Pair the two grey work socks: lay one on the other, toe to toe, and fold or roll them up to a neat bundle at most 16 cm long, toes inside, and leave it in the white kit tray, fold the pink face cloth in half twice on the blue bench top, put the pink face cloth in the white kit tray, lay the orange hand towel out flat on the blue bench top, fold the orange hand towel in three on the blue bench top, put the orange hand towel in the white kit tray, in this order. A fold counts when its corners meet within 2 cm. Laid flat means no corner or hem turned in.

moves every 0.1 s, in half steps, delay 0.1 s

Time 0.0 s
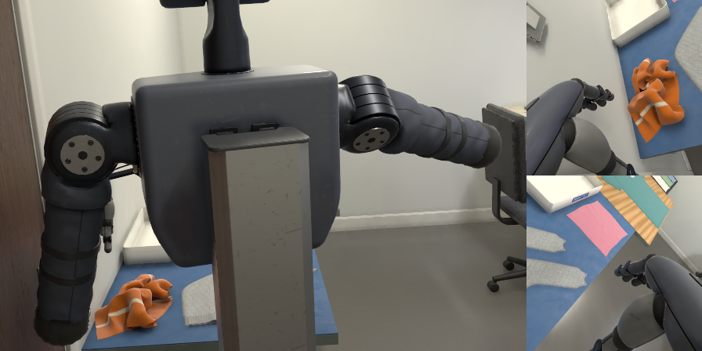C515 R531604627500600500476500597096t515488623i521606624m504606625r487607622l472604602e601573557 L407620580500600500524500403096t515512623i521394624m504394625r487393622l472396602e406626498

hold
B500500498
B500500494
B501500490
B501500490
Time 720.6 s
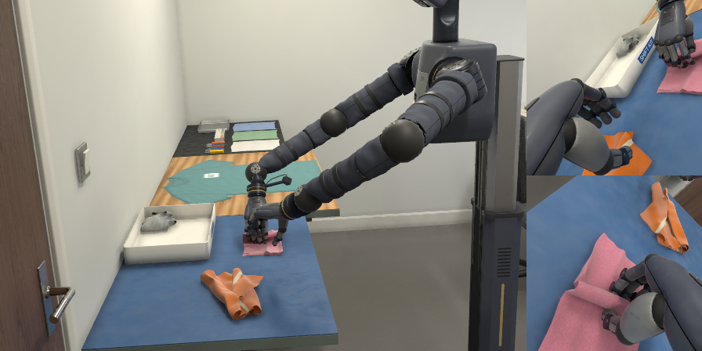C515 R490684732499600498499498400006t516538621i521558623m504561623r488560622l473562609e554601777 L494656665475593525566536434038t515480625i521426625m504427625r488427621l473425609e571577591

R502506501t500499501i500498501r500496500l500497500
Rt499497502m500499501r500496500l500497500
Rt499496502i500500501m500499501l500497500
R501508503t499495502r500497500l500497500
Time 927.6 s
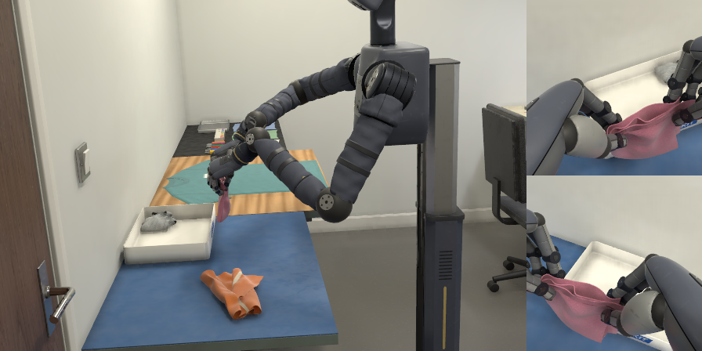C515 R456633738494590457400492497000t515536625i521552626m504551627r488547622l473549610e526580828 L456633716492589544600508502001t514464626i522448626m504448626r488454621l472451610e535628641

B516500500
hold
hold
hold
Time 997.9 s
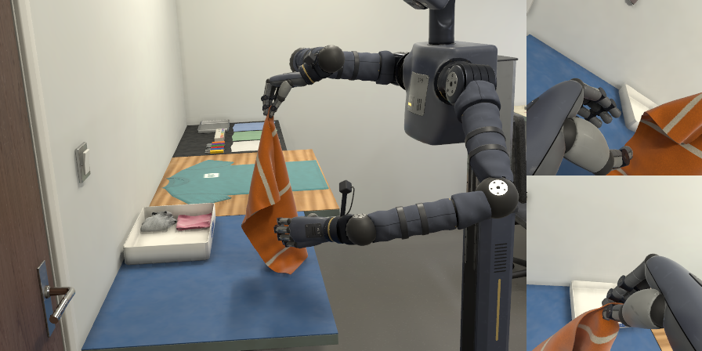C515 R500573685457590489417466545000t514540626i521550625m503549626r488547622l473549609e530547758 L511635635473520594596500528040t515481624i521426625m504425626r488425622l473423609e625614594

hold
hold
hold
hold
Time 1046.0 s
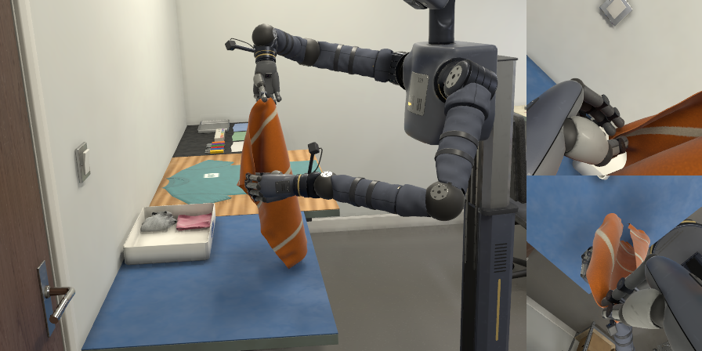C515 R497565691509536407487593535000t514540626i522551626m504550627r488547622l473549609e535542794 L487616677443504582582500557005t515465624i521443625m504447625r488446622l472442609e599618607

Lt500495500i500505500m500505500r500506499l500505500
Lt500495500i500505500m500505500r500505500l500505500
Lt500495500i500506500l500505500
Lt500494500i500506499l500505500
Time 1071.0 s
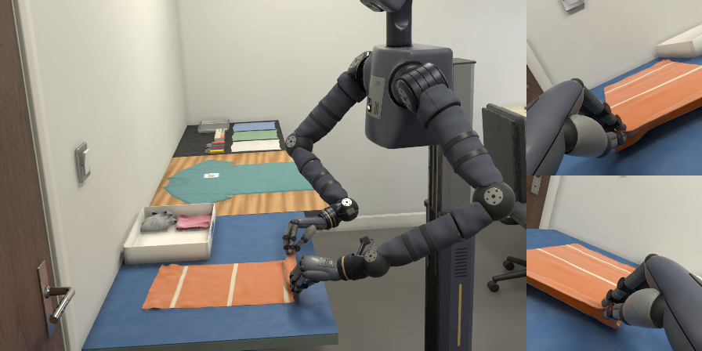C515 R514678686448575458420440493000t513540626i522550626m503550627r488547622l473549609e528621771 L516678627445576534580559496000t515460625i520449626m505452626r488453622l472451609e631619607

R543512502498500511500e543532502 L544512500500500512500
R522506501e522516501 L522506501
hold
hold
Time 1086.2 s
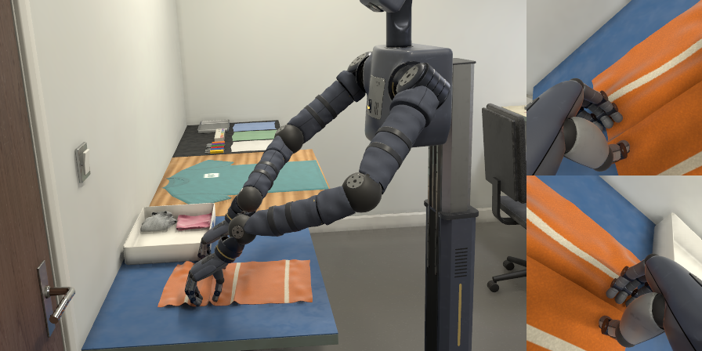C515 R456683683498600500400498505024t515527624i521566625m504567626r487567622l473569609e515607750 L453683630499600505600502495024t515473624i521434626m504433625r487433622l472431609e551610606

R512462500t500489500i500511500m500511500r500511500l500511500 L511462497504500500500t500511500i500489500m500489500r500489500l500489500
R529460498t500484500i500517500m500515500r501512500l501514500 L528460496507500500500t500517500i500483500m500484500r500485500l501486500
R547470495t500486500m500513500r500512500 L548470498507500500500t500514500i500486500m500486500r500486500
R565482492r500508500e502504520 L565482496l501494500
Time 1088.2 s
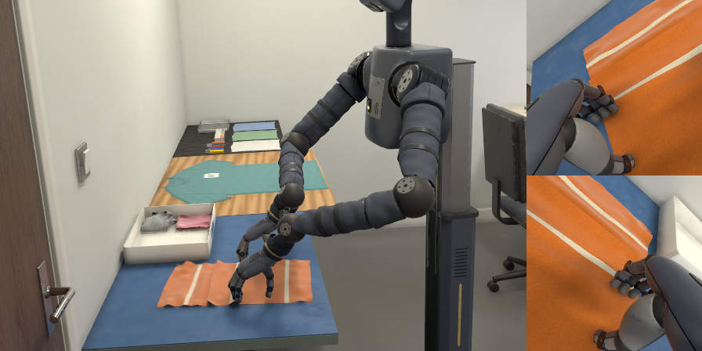C515 R486683679500600500400500505058t515510624i521584625m504583626r487584622l472586609e520614756 L484683629500599513600501495058t515490624i521417626m504417625r487416622l473414609e577609589

L500504500
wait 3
R500502500 L502504501
R500504500 L502506501
R500506500 Lm500500501
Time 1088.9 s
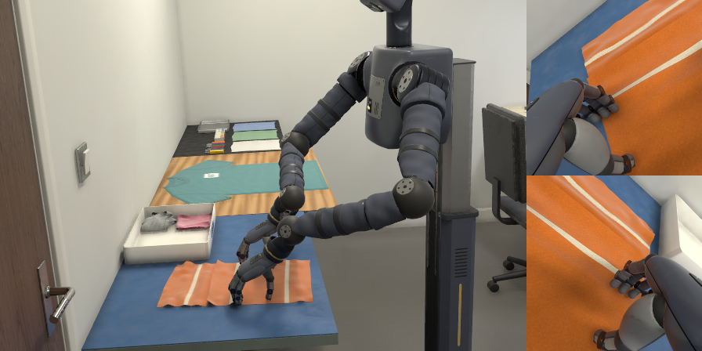C515 R487683679499600500400499505058t515510624i521584625m504583625r487584622l472586609e520614756 L484683629499599512600501495058t515490624i521417626m504417625r487416622l473414609e577610589

Rm500501500 L502506501501500498500
hold
hold
Rt500509500i500492500m500492500r500492500l500491500 L502508501t500491500i500508499m500508500r500508500l500508500
Rt500513500i500488500m500488500r500488500l500488500 Lt500488500i500512500m500512500r500512500l500511500
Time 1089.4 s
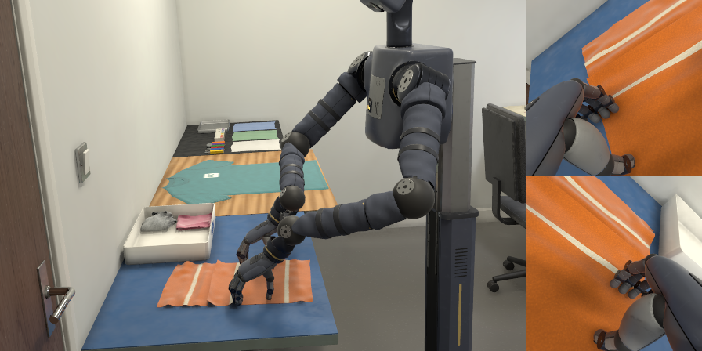C515 R487683679499600500400499505057t515511624i521583625m504583625r487582622l472584609e520614756 L484683629499599513600502495056t515489624i521418626m504418625r487417622l473416610e577610589

Ri500488500m500488500r500489500l500489500 Lt500488500i500512500m500512500r500512500l500511500
Rt501504500i500498500m500500499r500496500l500497500 Lt501494499i500502500m500501500r500505500l500504500
R499508502t501510498i500496499m500499499r500496500l500497500 Lt501488498i500505499m500501500r500504500l500505500
Rt502517496i500492498m500497499r500496500l500497500 Lt501482496i500508498m500503499r500504500l500504500
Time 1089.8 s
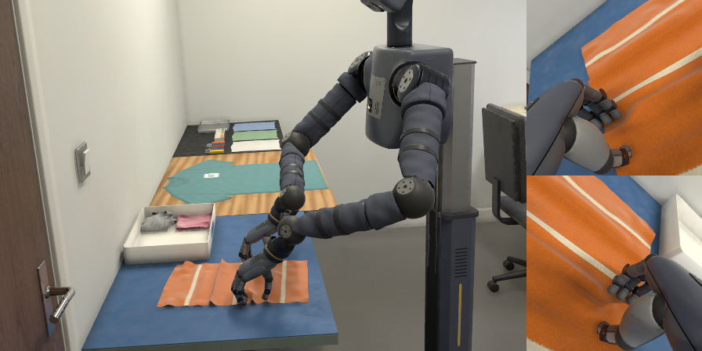C515 R487683679499600500400499505038t514521624i521573625m504575624r487572622l472574609e520614756 L484683629500599513600501495035t515478624i521428625m504428624r487428622l473426610e577610589

Lt501484497
Rt501511498i500493499m500495500r500497500l500497500 Lt501489498i500507499m500504500r500504500l500503500
Rt500506499i500495500m500496500r500497500l500496500 Lt499512503i500495502m500500502r500497500l500498500
Rt500502500i500497500r500497500 L503508499m500498502
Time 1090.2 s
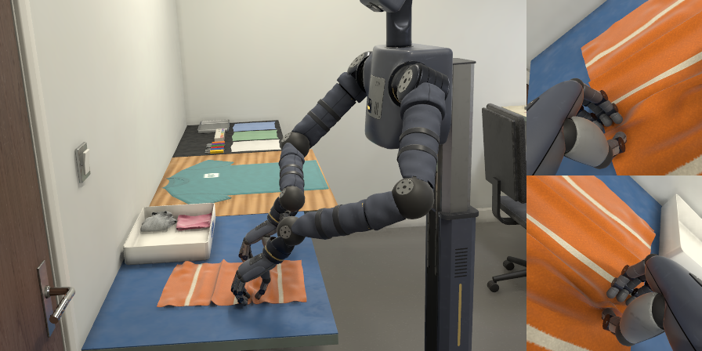C515 R486684679499600500400499505015t516537621i521565624m504569624r487568622l472570609e520614756 L483683629499599512600501495013t516462621i521437624m504431624r487432622l473430610e577610589

R500500500500500500500t500500501r500496500l500496500 L500500500500500500500m499497502r500495500
Rt500500501i500498500m500498500r500496500l500496500 Li500498500m499497502r500499500
Ri500498500 Lt500504501
Rt500502500i500498500m500498500r500498500 Lm500497502
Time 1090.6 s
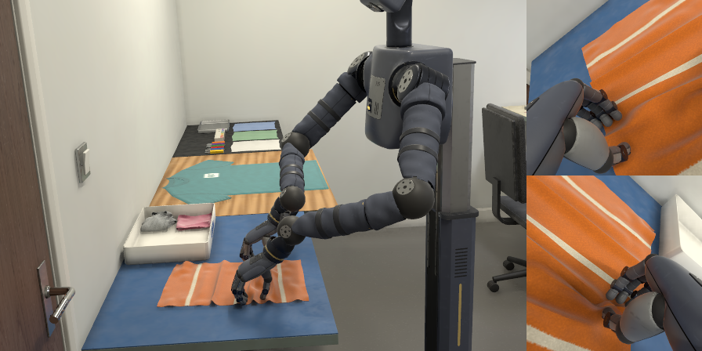C515 R486684679499600500400499505011t516538622i521562624m504565624r487563622l472564609e520614756 L483683629499599512600502495031t515477624i521430626m504431625r487429622l473427610e577610589

Ri500497500m500498501r500498500l500498500 Lt500503501
Rt500501500i500498500r500498500l500498500 Lt500502500
Rt499498501i500500501r500498500l500498500 Lm500497501
Ri500500501m500499500r500498500l500498500
Rm500499500r500498500l500498500 L500504500500500500500t500495500i500505500m500504500r500505500l500503500
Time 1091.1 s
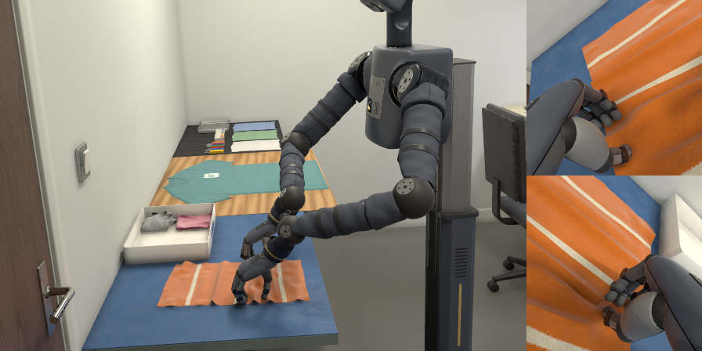C515 R486684679499600500400499505009t516538622i521560624m504563624r487561622l472562609e520614756 L483683629499599512600502495033t515478625i521430625m504430626r487429622l473427610e577610589

Rt500498501r500498500l500498500 L503502499500500504500t500494500m500505500r500506500l500504500
Rt500497501i500501500r500498500 L504502500501500510500t500494500i500505500m500505500l500505500
Rl500499500 Lt500494500i500506500m500506500r500506500l500505500
Rt500497501 L503502499t500495500i500505500m500506500r500506500l500506500
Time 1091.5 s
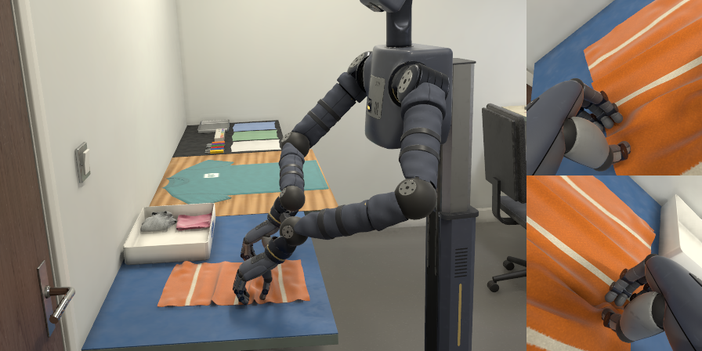C515 R486683679499600500400499505010t516536623i521560625m504562624r487558622l472560609e520614756 L484683629494599513600506495023t515473625i521435626m504435626r487435622l472432610e579610589

Rm500500501 Lt500495500i500506500m500506500r500506500l500506500
Rt499497501i500501501 L503502499t500495500i500506500m500506500r500506500l500506500
Lt500495500i500506500m500506500r500506500l500506500
Rr500499500l500499500 L503504499t500495500i500506500m500506500r500506500l500506500
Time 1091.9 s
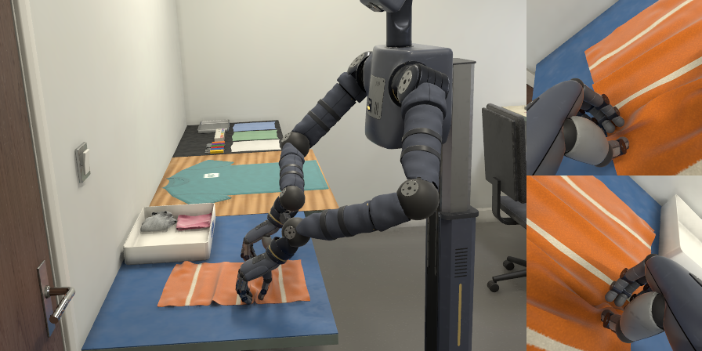C515 R486683679499600500400499505012t515534623i520561625m504562625r487558622l472560609e520614756 L484683629494599513600506495010t516467625i521442626m504442626r487442622l472439610e580610589

Lt499494500i500506500m500506500r500506500l500506500
Rm500499500r500498500 Lt499494499i500506499m500506499r500506500l500506500
L502504501t499493499i500507498m500506499r500506500l500506500
Lt500492499m500506499l500506499
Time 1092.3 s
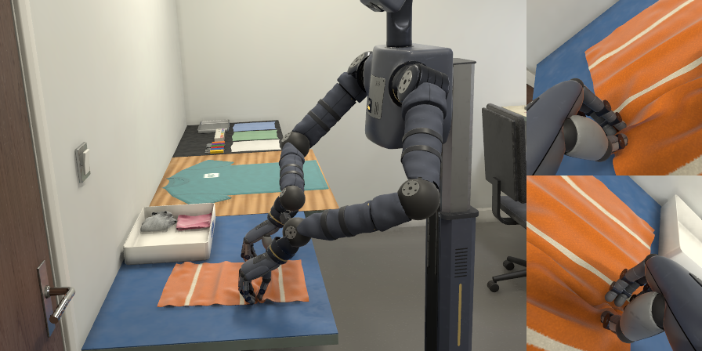C515 R486683679499600499400499505013t515533624i520560625m504562625r487557622l472559609e520614756 L484683629494599513600507495000t515463625i521448626m504449626r487449622l472446610e580610589

Rl500499500 Lt500494498i499504499m500501499
Lt501487495i499508497m500503498
Lt502480492i498513495m501505497
Lt502479492m501506498
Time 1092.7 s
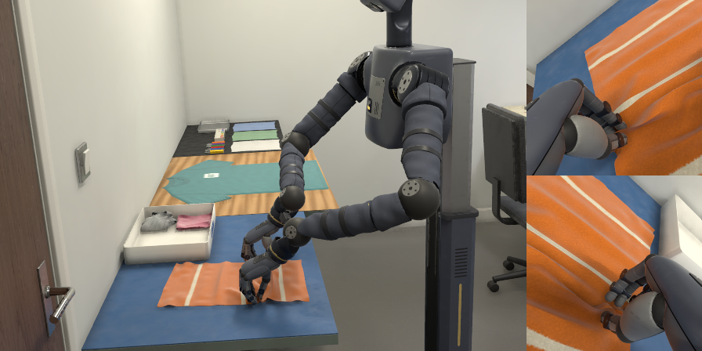C515 R486683679499600500400499505013t515533624i520560625m504561625r487556622l472558609e520614756 L485683629494599513600507495000t515462625i522449626m504451625r487453622l472451609e580610589

hold
hold
R500492500t500497500i501503500m500502500r500503500l500503501 L500500500499500497500
R500482500t500488501i501511501m500511501r500513501l498513502 L500496500
R500478500t500480501i500520501m500515501r500524500l500523501 L500492500500500496500
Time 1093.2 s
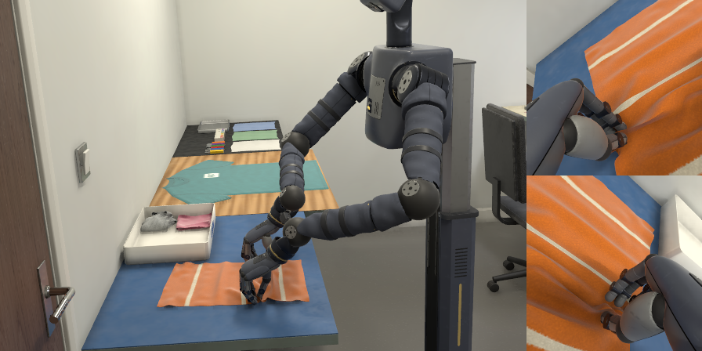C515 R487682679499600500400499505016t515532624i521562625m504562625r487557622l472560610e520613757 L485683629495599512600505495000t515462625i521449626m505451625r487453622l472451609e580610589

R502480501t500479500i500521500m500518500l501520500 L500488500500500496500
R505484499m500515499l502515499 L498488499499500497500
R507490500m500509499r500509499l501509498 L498490499499500497500
R509496501 L500492500499500497500
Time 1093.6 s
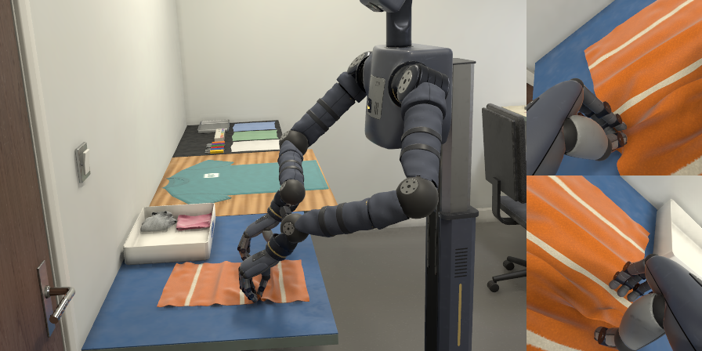C515 R487678679499600500400499505058t515510624i521584626m504583625r487580622l472583610e519613757 L485681629498599512600503495000t515462625i521449626m505451625r487453622l472451609e579609588

R510500499 L500492500499500497500
R509504501 L499492502499500497500
R509506501 L499492502499500497500
R504510500 L499494502
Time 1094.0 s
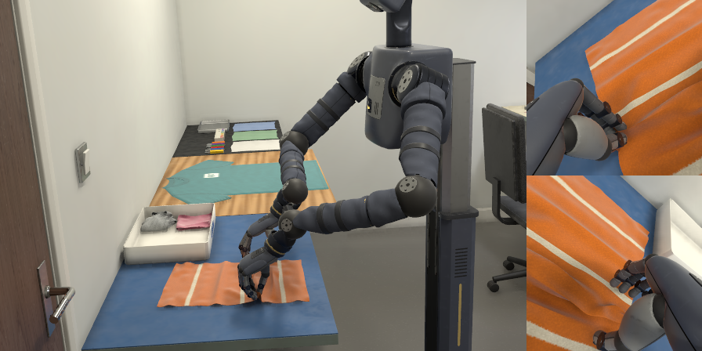C515 R489678679499600500400499505061t515509624i521585626m504585625r487585621l472587609e520613758 L485679629500599512600501495000t515462625i521449626m505451625r487453622l472451609e578608587

R503510499 L500496500
R500506500
hold
hold
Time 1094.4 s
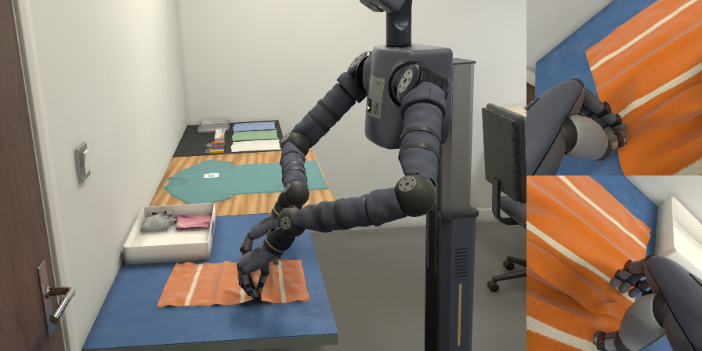C515 R490680679499600500400499505061t515509624i521585626m504585625r487585621l472587609e520614757 L485678629500599512600500495000t515462625i521449626m505451625r487453622l472451609e578608587

hold
hold
R502500501
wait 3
R500506500
R500520500
R502526501
R501518503
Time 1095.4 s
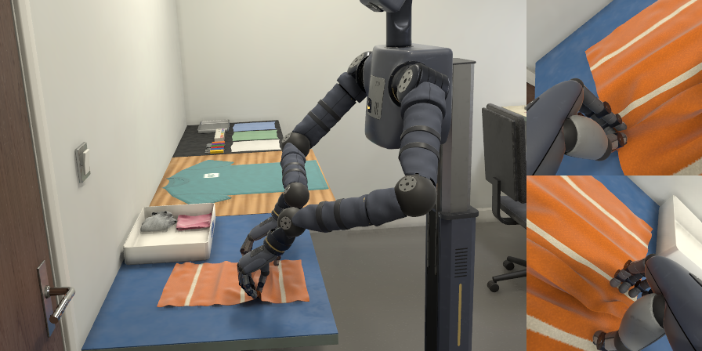C515 R490683679499600500400499505061t515509624i521585626m504585625r487585621l472587609e521615757 L485678629500599512600500495000t515462625i521449626m504451625r487453622l472451609e578608587

R500504500
hold
R499504502t501500501
hold
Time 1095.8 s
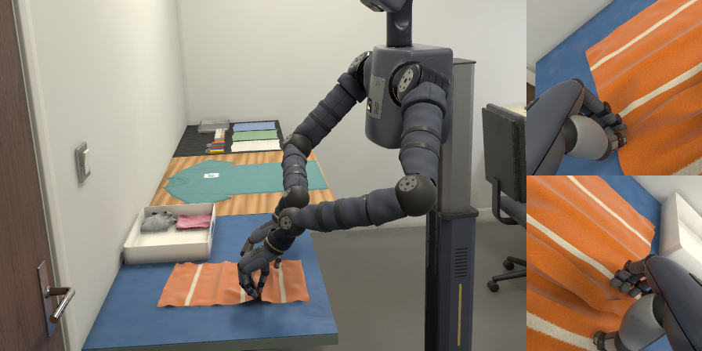C515 R490683679499600499400499505061t514509624i521585626m504585625r487585621l472587609e521615757 L485678629500599512600500495000t515462625i521449626m505451625r487453622l472451609e578608587

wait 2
R501504503502500501500
hold
R500504500t501500500
Rt501493500i500507500m500507500r500507500l501504500
R502506501t501482499i500515500m500515500r500513500l500510497
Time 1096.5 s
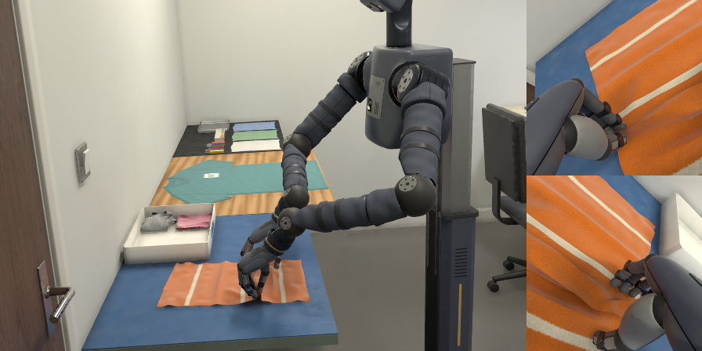C515 R490683679499600500400499505063t515508625i521586626m504586625r487587622l472588609e521615757 L485678629500599512600500495000t515462625i521449626m504451625r487453622l472451609e578608587

R504506500t501473496i500520499m500520500r500517500l500514494
R506506501t501475494m500516500l499512495
Rt501483494m500512500r500507500l500508496
R503504502t499500500m500508500r500505500l500502499
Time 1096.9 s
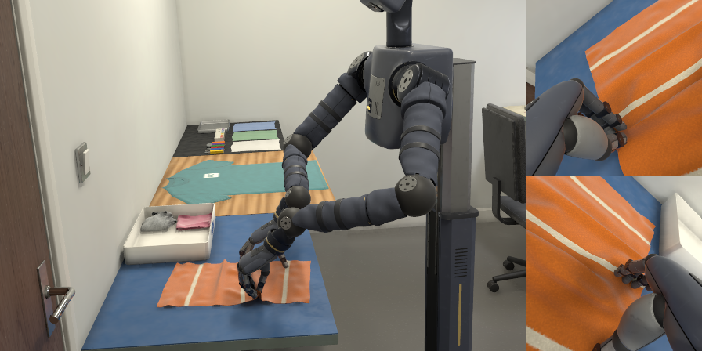C515 R490684679499600500400499505096t516480620i521606624m504606625r487603622l472603603e522615757 L485678629500599512600500495000t515462625i521449626m504451625r487453622l472451609e578608587

R503506502t499507503l500501499
R503506502
R503506502t500505502
R503506502t500504501m500498500l500501500
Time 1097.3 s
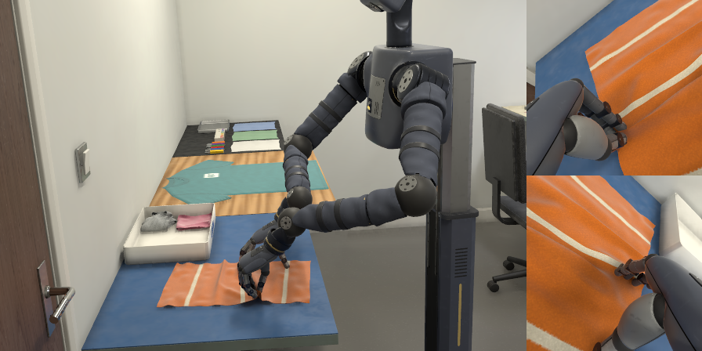C515 R491684679498600500400498505096t515485622i521606624m504612625r487607622l472604602e522616757 L485678629500599512600500495000t515462625i521449626m505451625r487453622l472451609e578608587

R503506502t500504501m500497500
R503508502t500504501m500495501
R503508502m500494501
R506506501
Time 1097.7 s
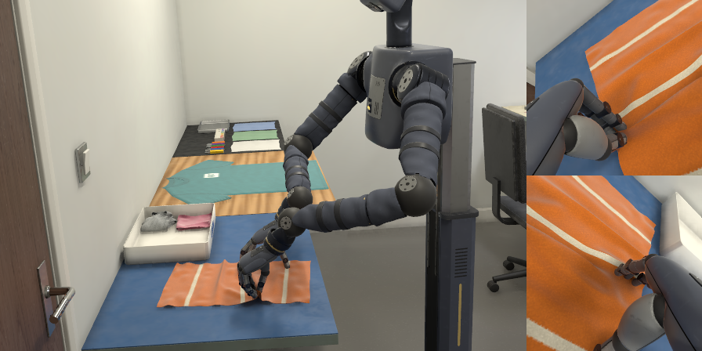C515 R492684679499600500400499505096t515486622i521606624m504611624r487607622l472604602e522616757 L485678629500599512600500495000t515462625i521449626m504451625r487453622l472451609e578608587

R506508501t500504502m501493502
Rm501494501
R505508503t501503501m501494502
Rm500494501
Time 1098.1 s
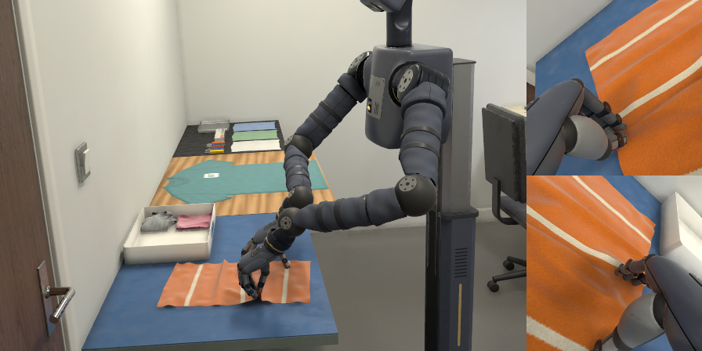C515 R492684679499600500400499505096t515489623i521606624m504607625r487607622l472604602e522616757 L485678629500599512600500495000t515462625i521449626m505451625r487453622l472451609e578608587

hold
Rm500495501
Rt501501500
hold
Rm500496502
hold
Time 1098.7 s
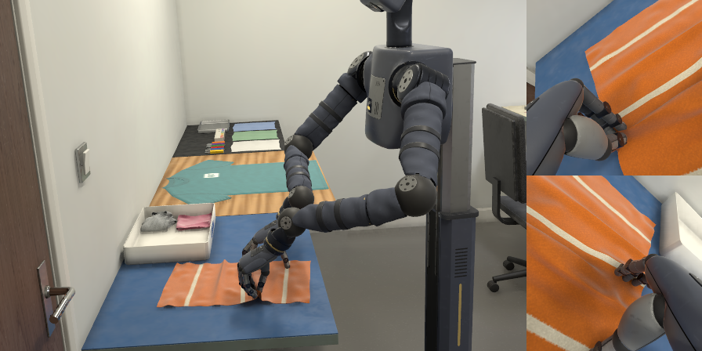C515 R493684679498600500400498505096t515489623i521606624m504606625r487607622l472604602e522616757 L485678629500599512600500495000t515462625i521449626m505451625r487453622l472451609e578608587

hold
Rt501502500
hold
Rt502502500m499496501
Rt501503500
hold
hold
Rm500496500
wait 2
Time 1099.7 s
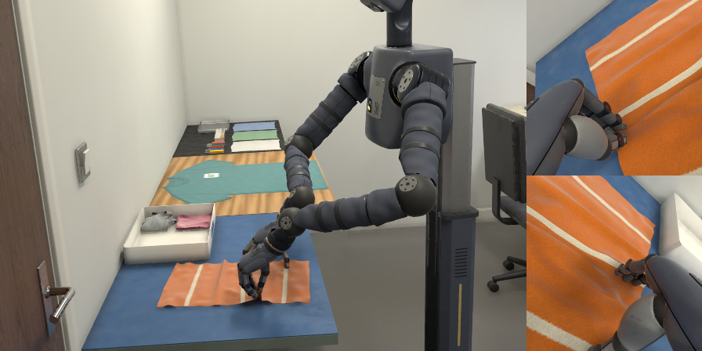C515 R493684679498600500400498505096t516491622i521606624m504606625r487607622l472604602e522616757 L485678629500599512600500495000t515462625i521449626m504451625r487453622l472451609e578608587

hold
hold
Rm500497501
hold
hold
Rt500501501
hold
hold
Rm500498501
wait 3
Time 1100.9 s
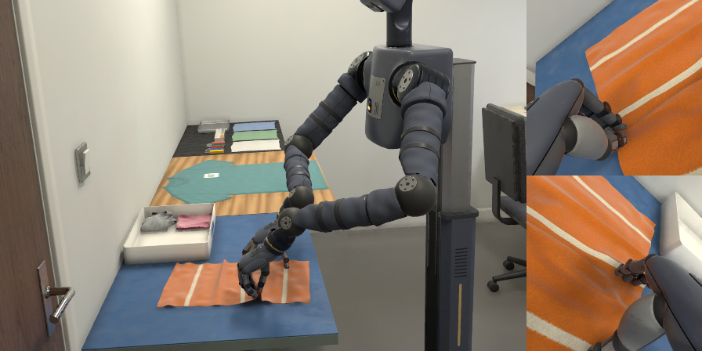C515 R493684679498600500400498505096t516492623i521606624m504606625r487607622l472604602e522616757 L485678629500599512600500495000t515462625i521449626m505451625r487453622l472451609e578608587

Rm500498501
R500498500
R497486501
R496476502t500498500
R498480503t499496500m500502499
hold
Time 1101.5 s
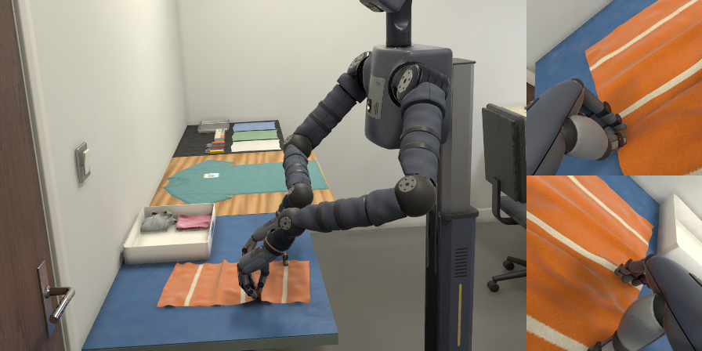C515 R492680679499600500400499505096t516491623i521606624m504604626r487607622l472604602e521615758 L485678629501599512600500495000t515462625i521449626m504451625r487453622l472451609e578608587

hold
hold
hold
hold
R496498500t500510501i500490501m500494500r500494500l500496502
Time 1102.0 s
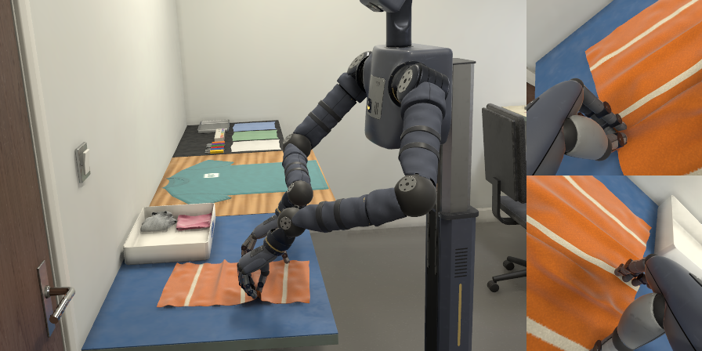C515 R492680679499600500400499505096t515488623i521606624m504606625r487607622l472604602e521615758 L485678629500599512600500495000t515462625i521449626m504451625r487453622l472451609e578608587

R490496501t500516501i500483501m500488500r500488500l500491505
R487494499t500515501i500485501m500488500r500488500l500492504
R486496501t500512500i500487500m500488500r500488500l500494503
R487496502t500513500i500487500m500488500r500488500l501492503
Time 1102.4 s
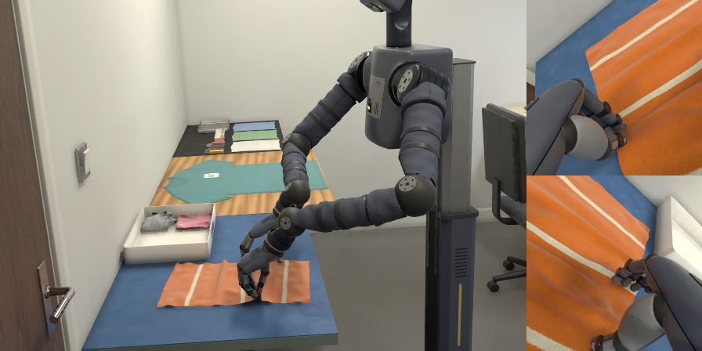C515 R490679679499600500400499505074t515503624i521590625m504595625r487595622l472596606e521615758 L485678629500599512600500495000t515462625i521449626m505451625r487453622l472451609e578608587

R487496502t500513500i500488500m500488500r500488500l501492503
Rt500512500i500488500m500488500r500488500l500490502
Rt500510500i500488500m500488500r500488500l500487500
Rt500509500i500495500m500488500r500488500
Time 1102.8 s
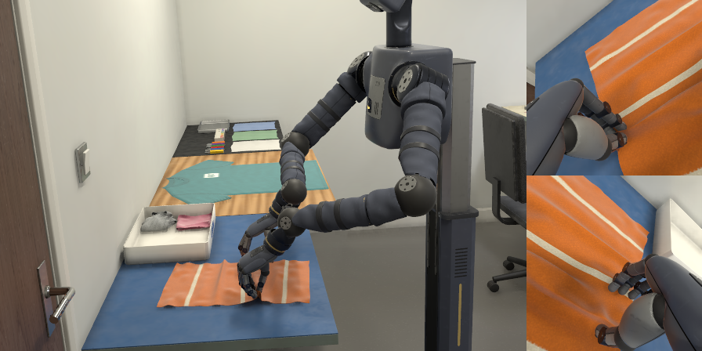C515 R488678679499600500400499505041t515519625i521573625m504578625r487578622l473583610e520614758 L485678629500599512600500495000t515462625i521449626m505451625r487453622l472451609e578608587

Rt500507500i500495500m500489500r500490500l500491499
Rt500502500i500497500m500499500l500491500
Rt500501500i500497500m500498500l500496500
Rt500503499i500498500m500498500l500496500
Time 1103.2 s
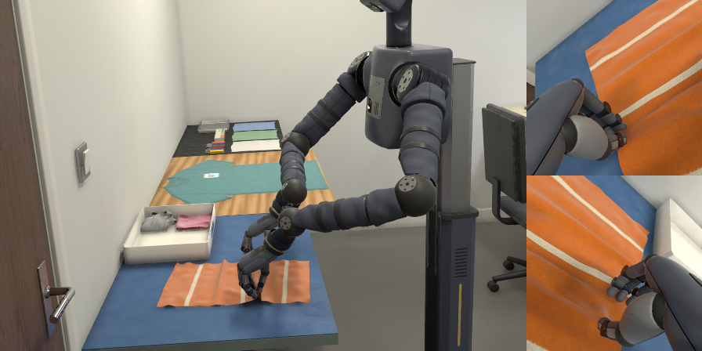C515 R488678679499600500400499505030t515525625i521567625m504571625r487569622l473572609e520614758 L485678629500599512600500495000t515462625i521449626m505451625r487453622l472451609e578608587

Rt501510498i500496499m500495499r500499500
Rt500502500i500499500m500499500
Rt500498500i500501500m500499500
Rm500501500
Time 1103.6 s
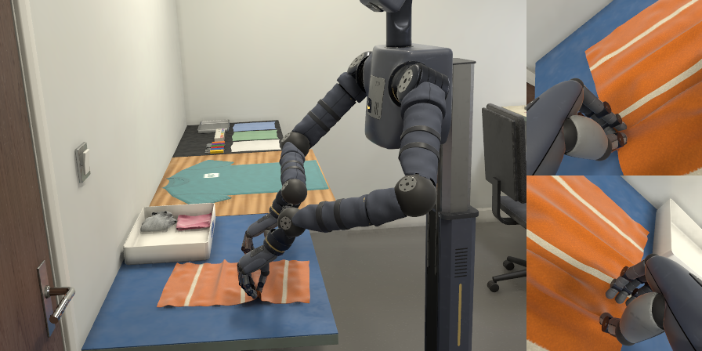C515 R488678679499600500400499505023t515529624i521566625m504567625r487568622l473570609e520614758 L485678629500599512600500495000t515462625i521449626m504451625r487453622l472451609e578608587

hold
hold
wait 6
R500506500
R501518503
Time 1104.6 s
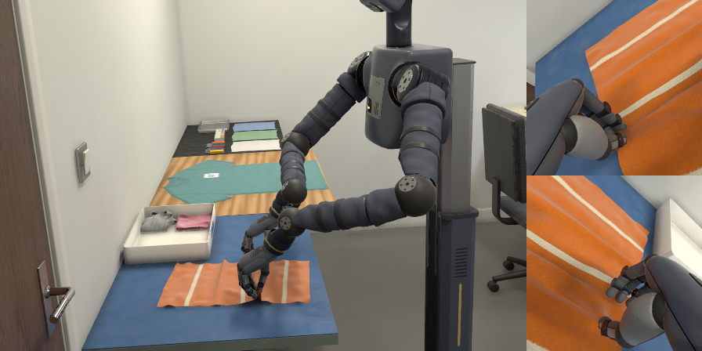C515 R488679679499600500400499505027t515526624i521567625m504568625r487568622l473570609e520614758 L485678629500599512600500495000t515462625i521449626m505451625r487453622l472451609e578608587

R502528504
R501532503
R501526503
R502518504r500498500l500497500
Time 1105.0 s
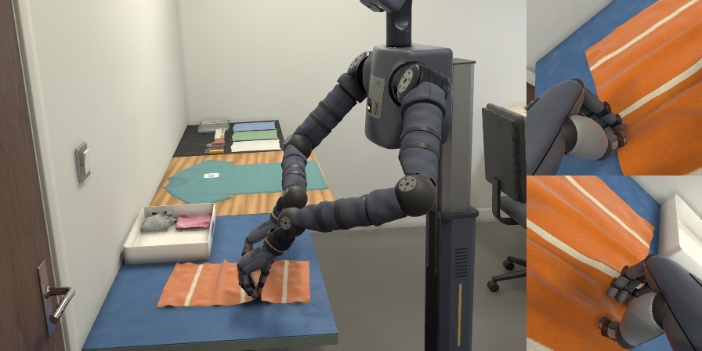C515 R488683679499600500400499505027t514526623i521567625m504568625r487568622l473570609e522616757 L485678629500599512600500495000t515462625i521449626m504451625r487453622l472451609e578608587

R500516504t501506500i500497500m500499500r500495500l500494500
R500512504t502512498i500493499m500497500
R500510504t502516496i500491498m500496499
Rt502512497r500498500l500498500
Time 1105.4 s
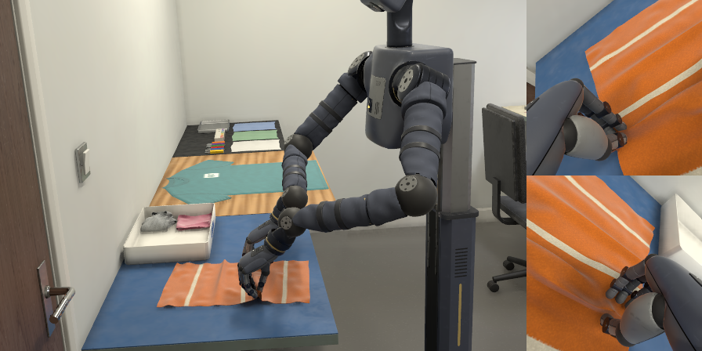C515 R488684680499600500400499505013t516536622i521562624m504565624r487563622l472565609e522616757 L485678629500599512600500495000t515462625i521449626m505451625r487453622l472451609e578608587

Rt500503500i500497500m500498500r500497500l500497500
Rt500496502i500500501m500500501
Rt499494503
Rm500499500r500498500l500498500
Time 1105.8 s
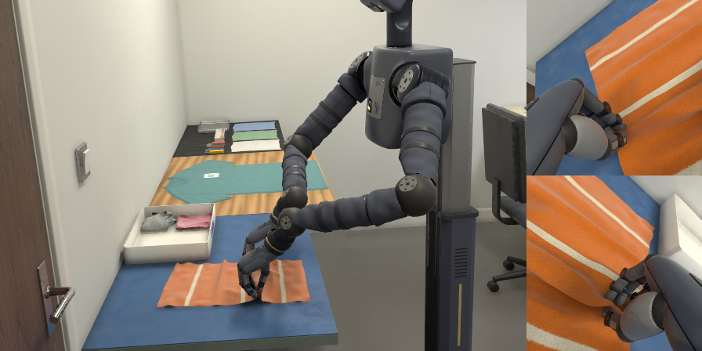C515 R488684680498600500400498505010t516537622i521561625m504564625r487560622l472562609e522616757 L485678629500599512600500495000t515462625i521449626m505451625r487453622l472451609e578608587

Rt500499501i500498500m500498500r500498500
R502510504t500506499i500495499m500496500r500498500l500498500
Rt501511496i499492498m500495499r500498500l500498500
Rt501511496r500498500
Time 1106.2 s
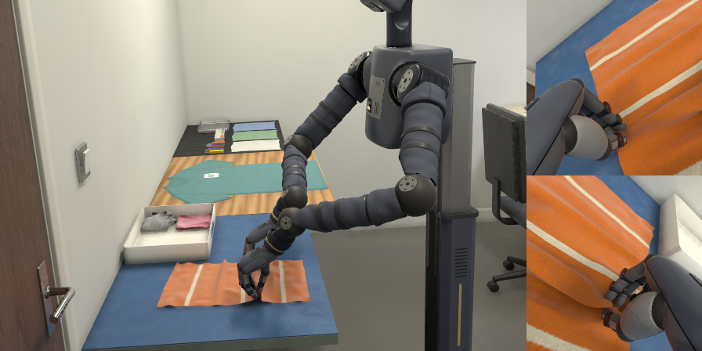C515 R488684680498600500400498505008t516538623i521560625m504561625r487558622l472560609e522616757 L485678629500599512600500495000t515462625i521449626m504451625r487453622l472451609e578608587

Rt501511496i499492498m500496499r500498500l500498500
hold
R502510504r500499500
Ri500494498m500498499r500498500l500499500
Rt500508497l500499500
hold
Rm500498500
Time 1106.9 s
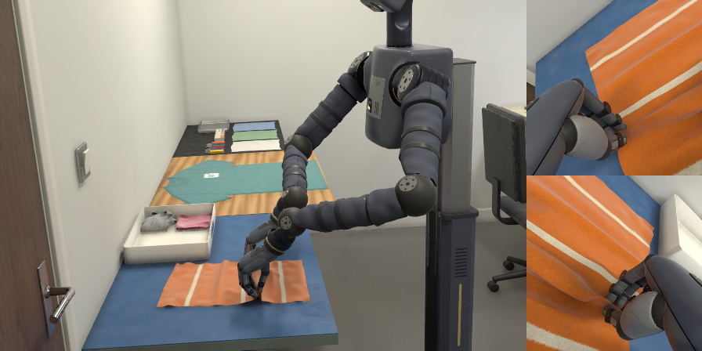C515 R488684680498600500400498505000t516541622i521556624m504557624r487555622l472557609e522616757 L485678629500599512600500495000t515462625i521449626m504451625r487453622l472451609e578608587

hold
hold
Rt500509497l500499500
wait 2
R501494503r500499500 L497494501
R498478503500502496500m500498500 L497486501501500498500
R492464502500502496500i500493498 L498482499
